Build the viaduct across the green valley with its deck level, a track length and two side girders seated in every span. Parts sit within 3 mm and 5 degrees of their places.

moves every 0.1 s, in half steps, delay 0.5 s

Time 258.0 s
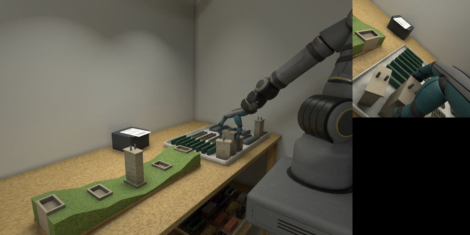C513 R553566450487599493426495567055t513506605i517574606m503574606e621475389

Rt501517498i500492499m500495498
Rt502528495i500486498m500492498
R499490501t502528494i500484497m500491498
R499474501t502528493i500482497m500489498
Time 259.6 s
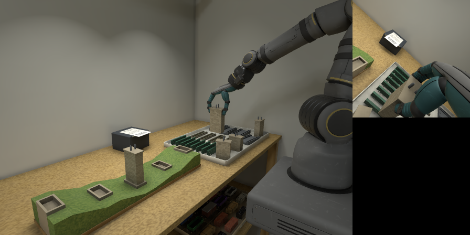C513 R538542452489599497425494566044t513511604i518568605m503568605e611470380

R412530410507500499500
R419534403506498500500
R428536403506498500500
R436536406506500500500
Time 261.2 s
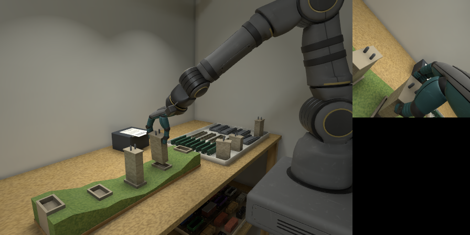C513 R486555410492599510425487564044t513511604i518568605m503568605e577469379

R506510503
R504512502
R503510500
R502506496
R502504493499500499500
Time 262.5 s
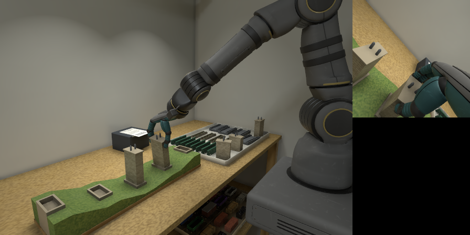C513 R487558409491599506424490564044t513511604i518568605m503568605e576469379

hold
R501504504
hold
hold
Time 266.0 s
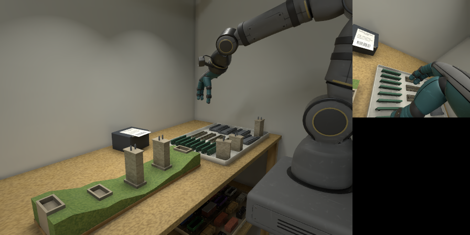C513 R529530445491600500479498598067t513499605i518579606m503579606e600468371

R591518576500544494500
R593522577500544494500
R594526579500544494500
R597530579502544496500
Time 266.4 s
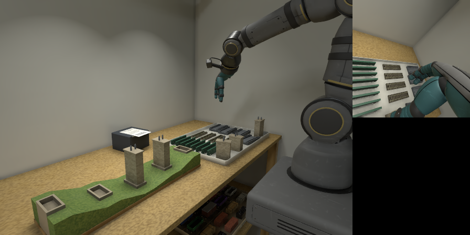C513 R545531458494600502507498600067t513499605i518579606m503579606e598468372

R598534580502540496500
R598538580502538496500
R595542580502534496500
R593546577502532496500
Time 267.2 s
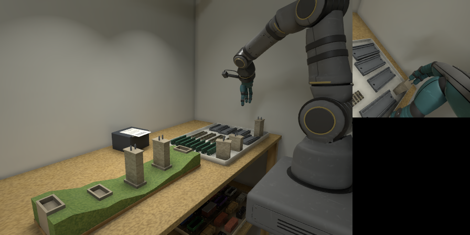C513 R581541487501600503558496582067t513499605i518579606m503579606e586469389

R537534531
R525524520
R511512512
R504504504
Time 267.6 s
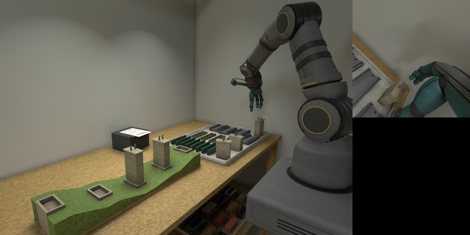C513 R597550499503600503569495572067t513499605i518579606m503579606e582474403

hold
R500500500
hold
R500502500
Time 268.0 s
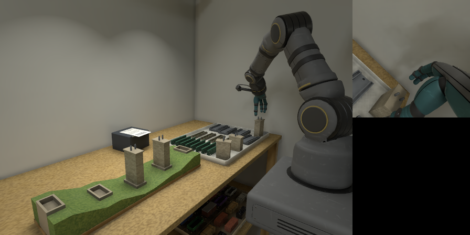C513 R604556505504600503569495572067t513499605i518579606m503579606e581478410

R500514500
R501528501
R500538503
R500540503
R500538500
R500534500
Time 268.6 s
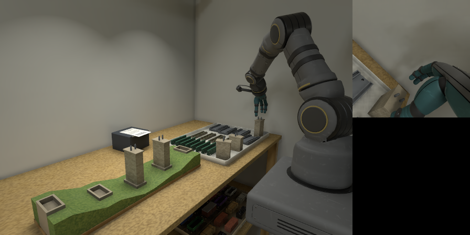C513 R604557505504600504569495572067t513499605i518579606m503579606e581478411

R500528500
R499520501
R500510500
R499504499
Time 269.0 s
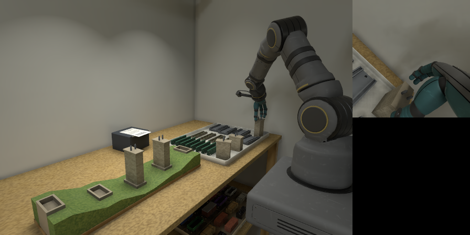C513 R604563505504600504569495572067t513499605i518579606m503579606e580480413

hold
hold
hold
Rt500503500i500498500m500498500
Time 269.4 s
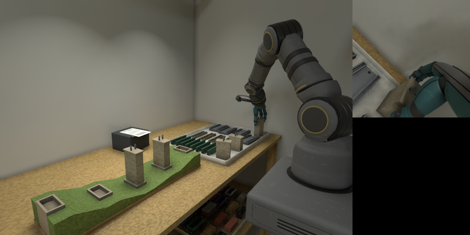C513 R604568505504600504569495572067t513499605i518579606m503579606e579482416

Rt500505500i500496500m500495500
Rt500505500
Rt500505500i500496500m500495500
Rt500505500i500496500m500495500
Rt500505500i500496500m500495500
Rt500504500i500496500m500495500
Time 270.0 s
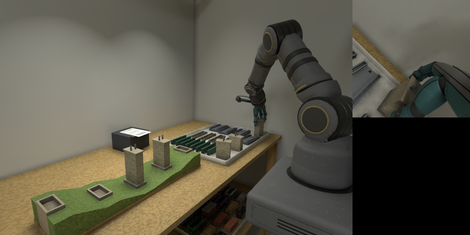C513 R604569505504600504569495572064t513501605i518578606m503578606e579483416

Rt500504500i500496500m500495500
Rt500499500i500496500m500499500
Ri500496500
Rt500505500i500498500m500497499
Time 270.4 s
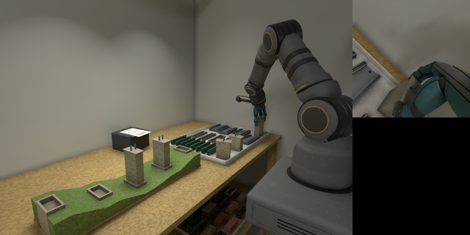C513 R604569505504600504569495572052t513507605i518573606m503571606e579483416

Rt501517498i500492499m500493498
Rt501527495i500486498m500491498
Rt502529494i499484497m500490498
R500496500t502529493i499482496m500488497
R500480500
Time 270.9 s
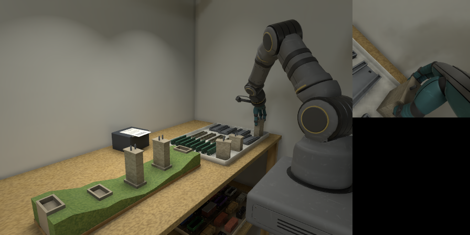C513 R604569505504600504569495572048t513507605i518568606m503569606e579483416

R496464498
R479454487500496500500
R457452472500492500500
R429452454501486499500
R407454445501482499500
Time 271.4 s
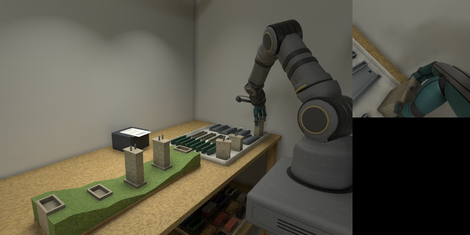C513 R604569505504600504569495572044t513510604i517567605m503567605e579482416

R391458440500478497500
R387462442500476497500
R387464442500474497500
R387466442500472497500
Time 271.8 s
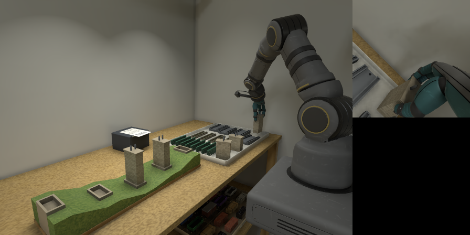C513 R601561503504600504568494573044t513510604i517567605m503567605e579479411

R386468440500470497500
R386470440500468497500
R387470439502468496500
R388472438502466496500
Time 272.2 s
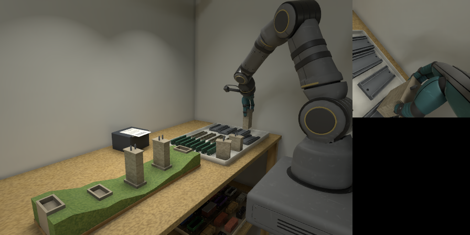C513 R582554493505600506557493582044t513510604i517567605m503567605e579473398

R387472436502466496500
R389474435500464497500
R391476432500464497500t501529494
R392478429501462499500
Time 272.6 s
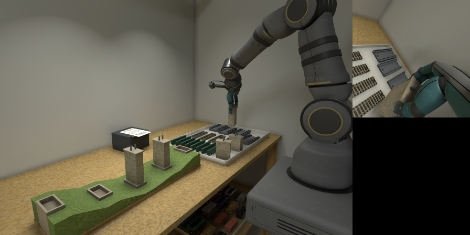C513 R561548482505600507541491591044t513510604i517567605m503567605e581470389

R394478426503462497500
R393478425502462496500
R396478422502462496500
R397480421502462496500
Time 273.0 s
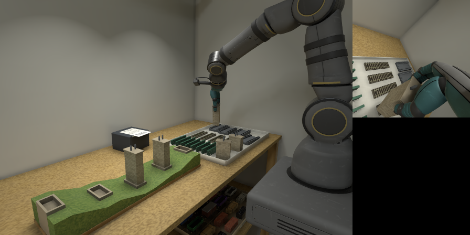C513 R540542470506599510520489597044t513510604i517567605m503567605e583468385

R400482418501462499500
R403484415500464497500
R406484413500464497500
R406484410502464496500
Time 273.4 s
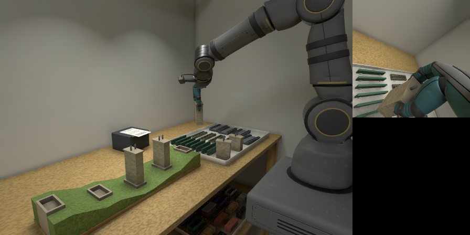C513 R521538456506599513496487599044t513510605i517567605m503567605e582468382

R408486408503464497500
R411490406503466497500
R416492403501468499500
R418494399500470497500
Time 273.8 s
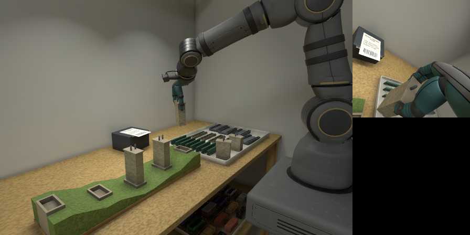C513 R502535441505599515472487595044t513510605i517567605m503567605e579469381

R421494399500470497500
R424498396500472497500
R426502393501474499500
R431506389501476499500
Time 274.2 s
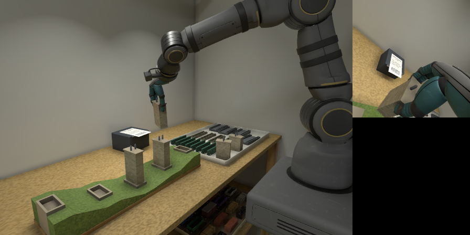C513 R484533424504598518451486586044t513510605i517567605m503567605e573470380

R435512388501480499500t500529493i500483497m501489498
R441518388500484500500
R449530394500490500500
R460542406
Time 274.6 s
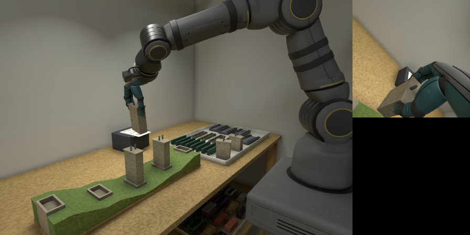C513 R469532405503598519436487575044t513510605i517567605m503567605e564473379

R474556431
R484564457
R493568481t503528493m500488497
R499568496
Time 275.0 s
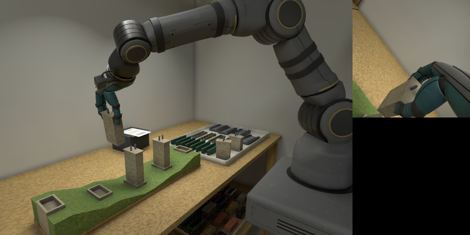C513 R457534384501598520426487566044t512510605i518567605m503567605e554479375

R501556501
R503540503
R501520501
hold
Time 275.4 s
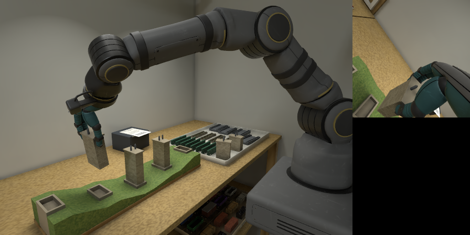C513 R450544370501598521425487565044t511510605i518567605m504568605e546487369

hold
Rt503529494
hold
hold
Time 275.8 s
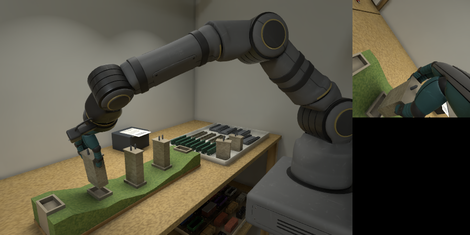C513 R450554369501598521425487565044t512510604i518567605m503567605e543489368

hold
R503498503
hold
hold
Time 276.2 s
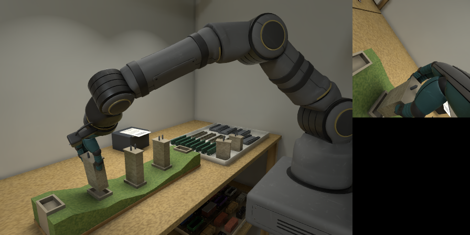C513 R450556369501598520425487565044t512510604i518567605m503567605e543490368

hold
R500502503499498499500
R500508503500498497500t503529493
R500512503
R500510500
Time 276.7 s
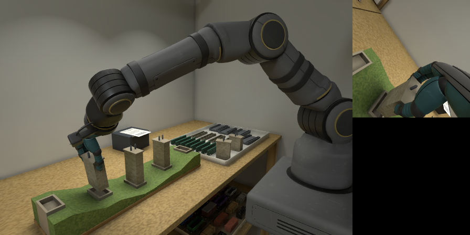C513 R450556369501598520425487565044t513510605i518567605m503567605e543489368

R500506497
R502502493
R502500496493500501500
R501500501489502503500
R503500511482502504500
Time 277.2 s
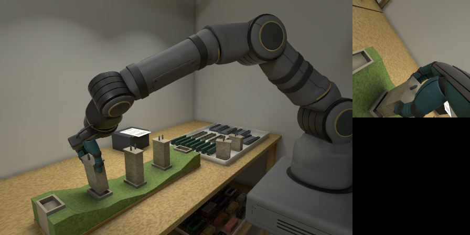C513 R450557369502598521424488564044t513510605i518567605m503567605e543490368

R504502513480502505500
R505504517480500505500
R505508517483500505500
R505510514
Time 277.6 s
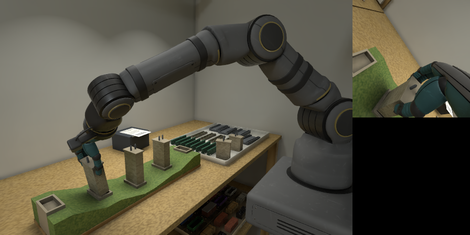C513 R450558368501598519424489564044t513510605i518567605m503567605e543490368

R504512510
R501508507
R501504504
hold
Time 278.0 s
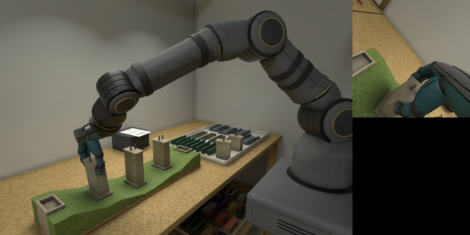C513 R451559370499600507425494566044t513510605i518567605m503567605e544488371

hold
hold
Rt501515498i500491499m500494499
Rt499500500i500499500m500499500
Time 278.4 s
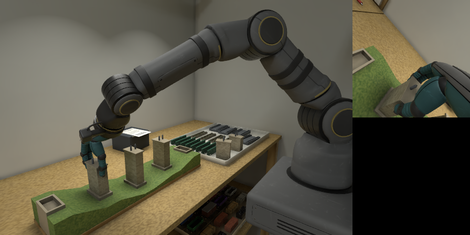C513 R451561372498600504425496566044t513510605i518567605m503567605e545487373

Rt500499500i500501500m500501500
Rt500499500i500502500m500502500
Rt500499500i500502500m500503500
Rt500498500i500503500m500503500
Rt500492500i500508500m500508500
Rt500492500i500509500m500508500
Rt500495500i500506500
hold
R500490503
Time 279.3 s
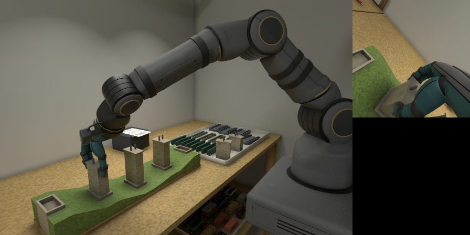C513 R451561372498600504425496566050t513507605i518569605m503570605e545487373

R500474503
R501450504
R504426504499498501500
R508408514497496503500
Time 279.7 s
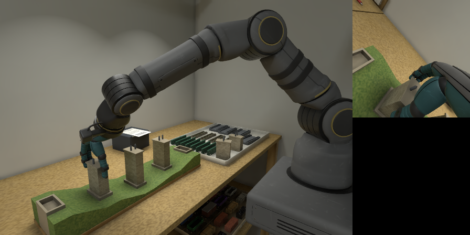C513 R451561372498600504425496566066t513500605i518578605m503578605e545487373

R513398529496494501500
R526404547494494503500
R536416565494492503500
R552436581493492504500
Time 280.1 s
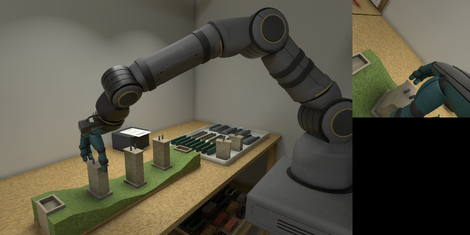C513 R451555372498600504425496566066t513499605i518578605m503578605e546486373

R566456589493490504500
R578474594493490504500
R585490596493488504500
R589502592493488504500
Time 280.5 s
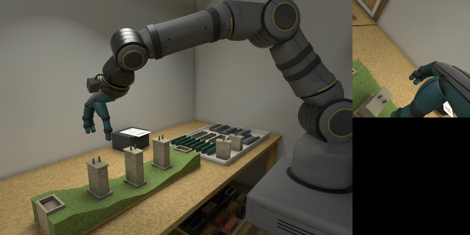C513 R454538377496600501423496563066t513499605i518578605m503578605e553480376

R592514586491488505500
R595520580491488505500
R600526576491488505500
R601530572491488505500
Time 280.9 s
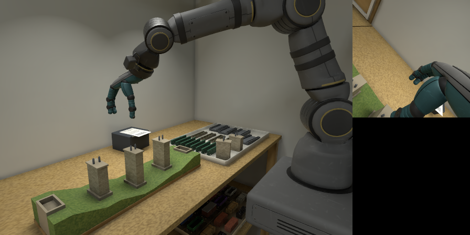C513 R466530393493600496419496558066t513499605i518578605m503578605e568472381

R601534566490488504500
R603538562491488503500
R605540558493486504500
R606544554493488504500
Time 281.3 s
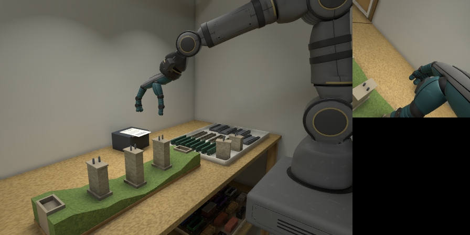C513 R483533408490599490415496552066t513499605i518578605m503578605e583468379

R606544551493488504500
R606546548493490504500
R606548545494490503500
R601548542496492501500
